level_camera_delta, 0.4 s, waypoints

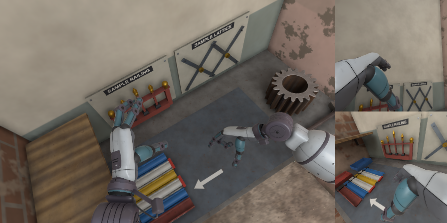R 98 861 280, -43 76 -49, -69 7 72, 72, tips 21 -5 153, 22 121 154, 9 54 93. L -130 490 253, 37 54 75, 43 62 -66, 119, tips 21 14 152, 30 -130 154, 6 -130 154. Camera 1017, -14 85 50, 99 16 0

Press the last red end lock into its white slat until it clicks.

done
